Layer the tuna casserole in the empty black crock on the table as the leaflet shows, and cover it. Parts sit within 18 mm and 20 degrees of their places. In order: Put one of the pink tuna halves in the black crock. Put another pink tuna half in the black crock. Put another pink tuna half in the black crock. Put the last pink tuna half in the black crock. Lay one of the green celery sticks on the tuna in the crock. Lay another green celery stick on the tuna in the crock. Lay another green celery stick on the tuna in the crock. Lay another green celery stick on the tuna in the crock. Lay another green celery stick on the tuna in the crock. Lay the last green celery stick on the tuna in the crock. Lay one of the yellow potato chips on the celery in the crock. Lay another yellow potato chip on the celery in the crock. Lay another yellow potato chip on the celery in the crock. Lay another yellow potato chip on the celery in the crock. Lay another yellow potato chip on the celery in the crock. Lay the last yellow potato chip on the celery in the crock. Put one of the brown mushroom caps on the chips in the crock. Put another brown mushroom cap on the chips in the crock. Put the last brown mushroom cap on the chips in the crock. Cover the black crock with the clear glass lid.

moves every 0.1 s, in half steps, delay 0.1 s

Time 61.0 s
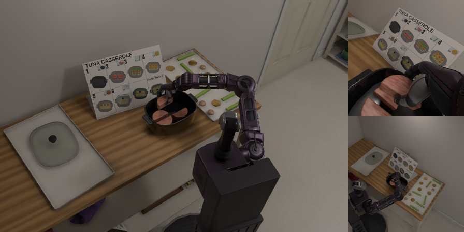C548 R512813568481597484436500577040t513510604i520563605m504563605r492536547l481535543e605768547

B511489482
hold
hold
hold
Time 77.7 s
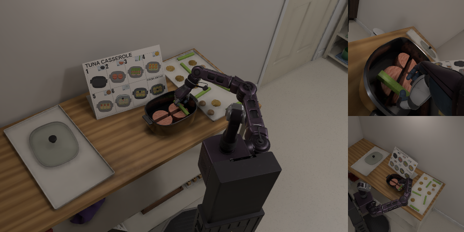C548 R529826571499600499417499444019t514517591i514561592m505536562r492533556l482533550e605783553

R526440532500540500500
R540474549500552500500
R549500558500558500500
R553514564500562500500e556490492
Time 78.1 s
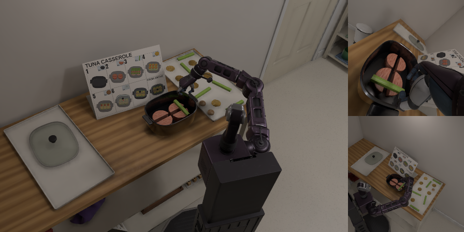C548 R536816579499600500404499472020t514517591i514562592m505536562r492533556l482533550e614779552

R551516564500564500500
R550516562502564499500
R549518560502562499500
R551522564502564499500
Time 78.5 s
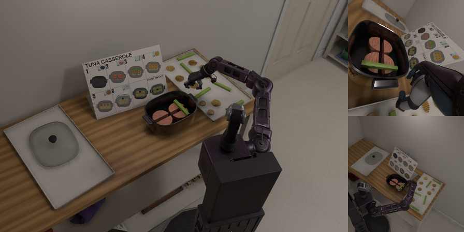C548 R546820592499600500401499516020t514517591i514562592m505536562r492533556l482533550e623777550

R550524562500562500500e519486492
R549526560500558500500
R549530558502556499500
R536540543502546499500
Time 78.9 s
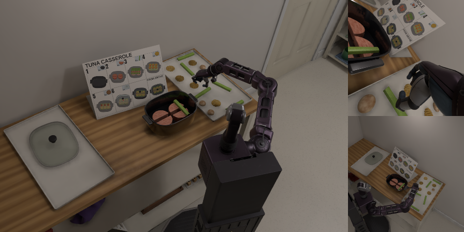C548 R557825605499600500417499556020t514517591i514562592m505536562r492533556l482533550e626775549

R523544527502536499500
R508530512502520499500
hold
hold
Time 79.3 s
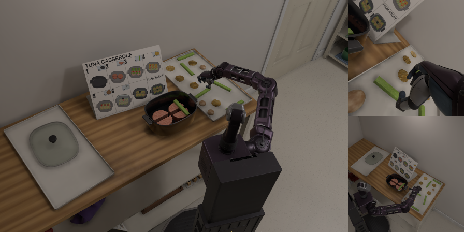C548 R561832611498600501431498572020t514517591i514562592m505536562r492533556l482533550e626776549

R499498496
hold
R499514498
R499540498499500498500e495514504
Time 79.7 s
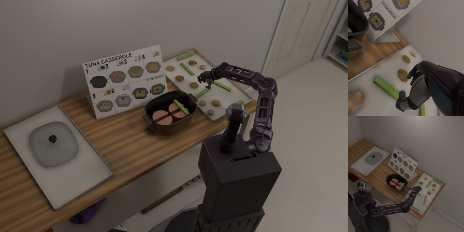C548 R561834611499600501431498572020t514517591i514562592m505536562r492533556l482533550e626776549

R499556498e492520507
R499556498e493522506
R501544498
R501534496
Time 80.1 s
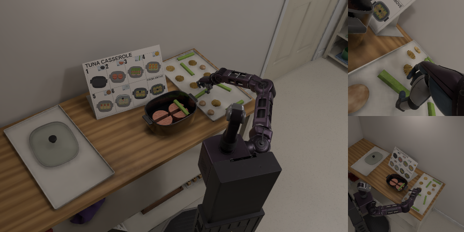C548 R561844611499600501431499572020t514517591i514562592m505536562r492533556l482533550e624780550

R499524496
R498518499
R498512499
hold
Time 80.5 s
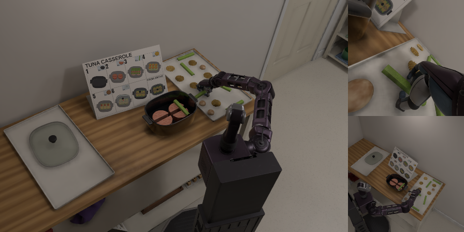C548 R561848611499600501431499572020t514517591i514562591m505536562r492533556l482533550e624782551

hold
R499504498t500505500i500495500
R499506498
hold
Ri500495500
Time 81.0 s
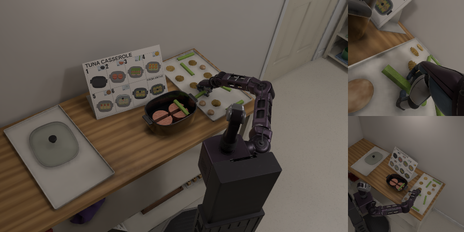C548 R561848611499600501431499572015t514520590i514559591m505536562r492533556l482533550e624783551

R499504498
Rt500500501i500496500
Rt500497500i501496500
Ri501496500
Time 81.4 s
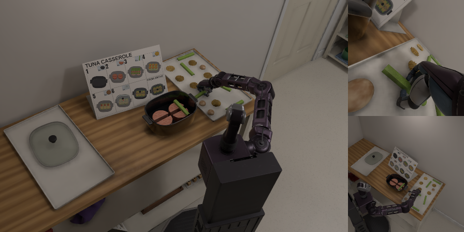C548 R561848611499600501431499572013t514519590i515555591m505536562r492533556l482533550e624783551

Ri501496500
Ri500496501
Ri500496501
Ri500496501
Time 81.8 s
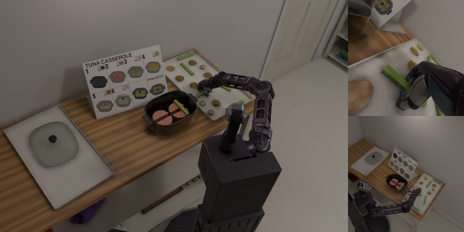C548 R561848611499600501431498572014t514518590i515551591m505536562r492533556l482533550e624783551

Rt500502500i500499500
Rt501506499i501496498m500500498r500501498l500500499
Rt500509498i501493497m500500497r500500497l500500498
Rt500508498i501492497
Rt500508498i501491496m500500497r500500498l501500498
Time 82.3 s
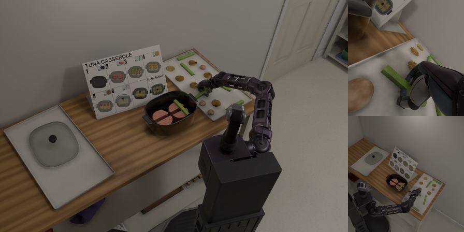C548 R561848611499600501431499572010t514522590i515552591m505536560r492533553l482533548e624783551

R498500499m500500497r500500498l501500498
R498494499r500500498
R498482501m500500497r500500498l500500498
R498466499500498500500
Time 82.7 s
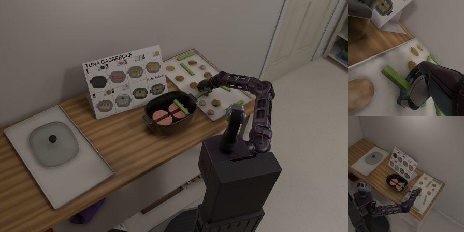C548 R561847611499600501431499572009t514522591i515552592m505536557r492533551l483533546e624782551

R499446496500490500500i502490495m500500497r500500498l500500498
R498426494499476498500
R494410493497462497500e501486496
R488400489497452497500m500501499r500501498l500501499e487482500
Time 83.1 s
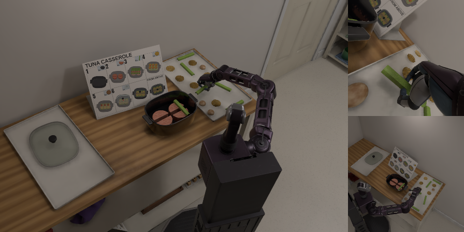C548 R561831610501600500418501558009t514523591i515552592m505536554r492533549l482533544e625779550

R473412473497448497500
R456438451498442494500
R442466432498440492500
R433486424498440494500t500506496r499501499l500501499
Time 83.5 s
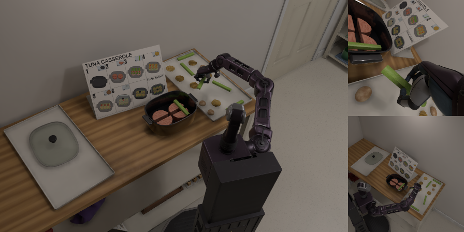C548 R552819600505600500402505521009t514523591i515552592m505537553r492534548l482534544e620777550

R432496420498440494500
R430500419498440494500e452498506
R429500417500440494500
R429500417500442494500
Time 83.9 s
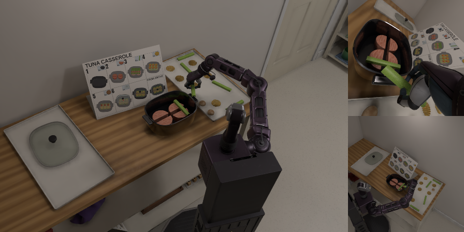C548 R540819586508600502402508484009t514523591i515552592m505537553r491535547l482535543e611777552

R429500417500444494500
R432500418501448496500
R441506430501458498500e447500497
R457516446501468498500
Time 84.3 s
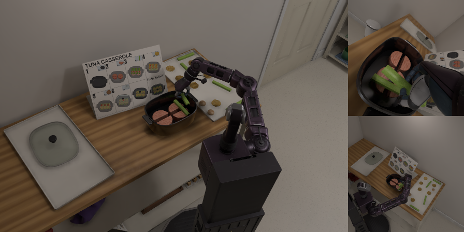C548 R526820569510599507416512447009t514523591i515552592m505537553r491535547l482535543e599777551

R473518466501480498500
hold
R496502495500498500500
hold
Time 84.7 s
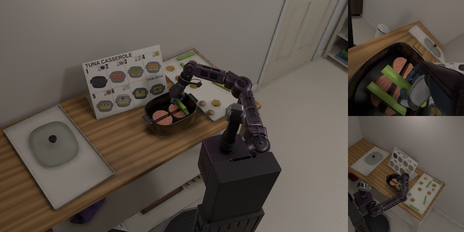C548 R524822566511599508419513442009t514523591i515552592m505537553r491535547l482535543e596778551

hold
R498532499
R498562499
R499568498
R499552498e503522503
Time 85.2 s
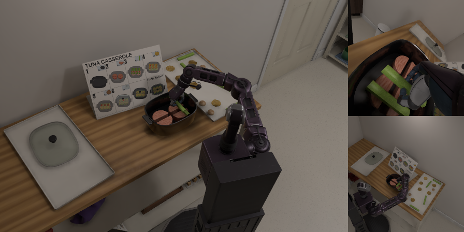C548 R523832566511599507419513442009t514523591i515552592m505537553r491535547l482535543e596784552

R499536496
R499524496t499505497i501493497r500501500
R499514498t500502499i501497499
Rt500499500i500501500r500499500
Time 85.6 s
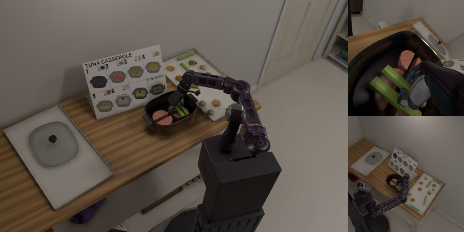C548 R523837566511599507419513442009t514523591i515552592m505537553r491535547l482535543e596786553

Rt500496501i500503500r500499500
Rt500495501i499504499
R499502498
Rt500497500
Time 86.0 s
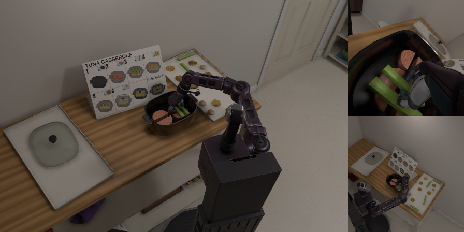C548 R523837566511599508419513442014t514520591i514556592m505537553r492535547l482535543e596786553

Rt500497500
hold
hold
hold
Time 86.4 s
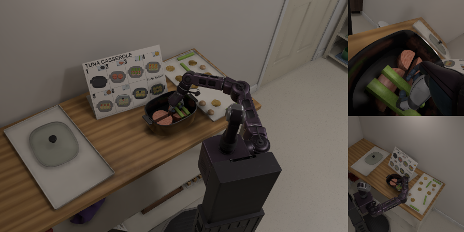C548 R523838566511599508419513442017t514518591i514557592m505537553r492535547l482535543e596786553

hold
R500480500
R500456500
R499426498t500503500i500501500m500499503r500500502l500499501
R499410496m500499506r500499503l500498504e497452490
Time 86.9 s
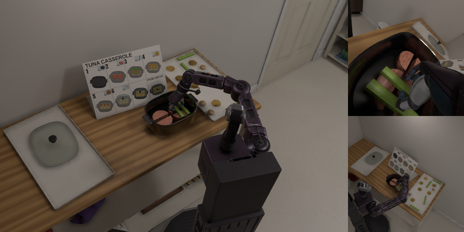C548 R523830566510599508419513442017t514517591i514557592m505537554r492535547l482535543e596782552

R499410496m500499506r500499506l500499503e493450490
R499424498t500502499m500500505l501498503e492454488
R498454499m500500504l501499503e493472492
Rr500500502e496486495
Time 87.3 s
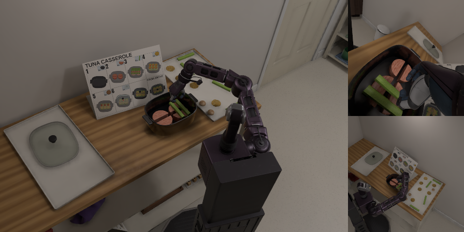C548 R523815566510599508419513442014t514520591i514558592m505536560r492533553l482533547e595773550

Rr500500502
R499500498l500500501
Rl500500501
Rl500500501 B501496504
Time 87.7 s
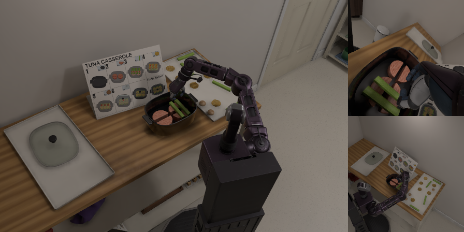C548 R523815566511599507419513442013t514521590i514558592m505536562r492533555l482533549e595773550

Rr500500501 B504485515
B507471530
B511458543
B514451550
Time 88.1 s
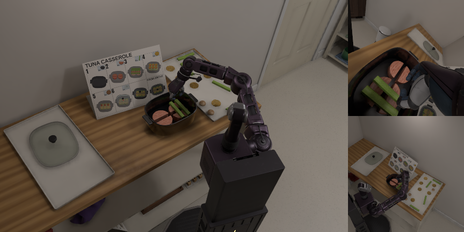C548 R523814567510599508423513437013t514521590i514558592m505536562r492533556l482533550e597773557

B514449551
B512454547
B510464537
R496498493500500500500 B506479522
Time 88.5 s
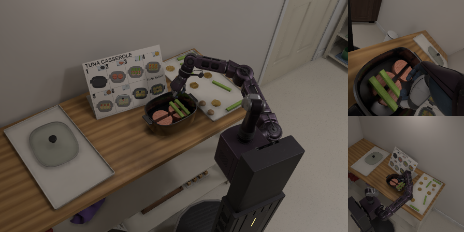C548 R526815571508599509434513426013t514521590i514558592m505536562r492533556l482533550e598773570

B502490511
B500488512
B500475525
B501461540
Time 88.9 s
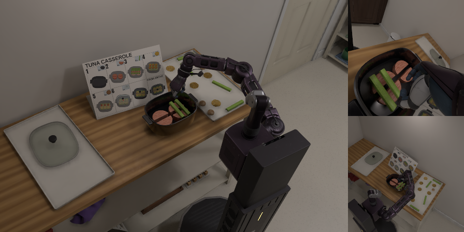C548 R524814570509599510437513423013t514521590i514558592m505536562r492533556l482533550e599773574

B502452549
B502449551
B501452549
B501460542
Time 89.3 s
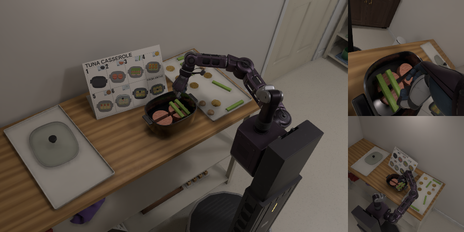C548 R530814570506599511450512414013t514521590i514558592m505536562r492533556l482533550e601773584

B501472529
B500486515
B499490510
B496482519
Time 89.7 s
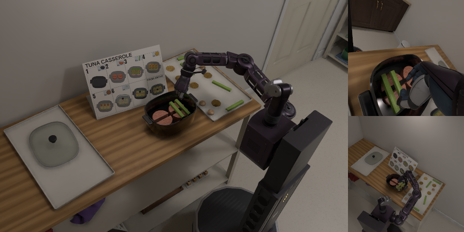C548 R531815570506599511455512411013t514521590i514558592m505536562r492533556l482533550e601773588

R504498499 B492467534
B490455547
B490450552
B490450552
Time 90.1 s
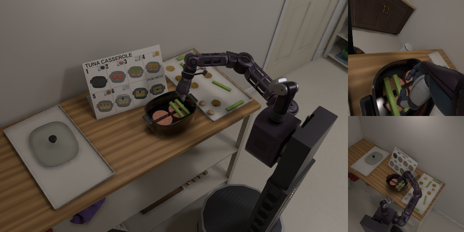C548 R537814566504599512467513406013t514521590i514558592m505536562r492533556l482533550e604773594

B491456546
B493467534
B496483518
B497491510
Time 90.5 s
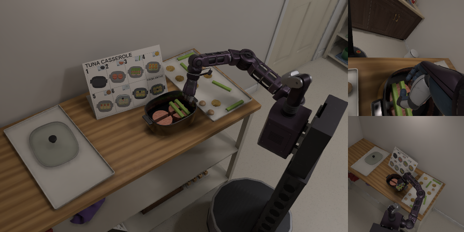C548 R542814564503599512477512403013t514521590i514558592m505536562r492533556l482533550e605773598

B493485518
B486472533
B480460546
B478453553
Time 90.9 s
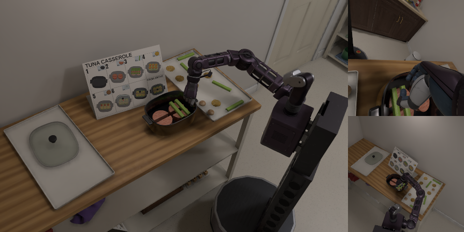C548 R545815560502599513484513402013t514521590i514558592m505536562r492533556l482533550e608773600

B478452555
B480458548
B485470534
B492484519
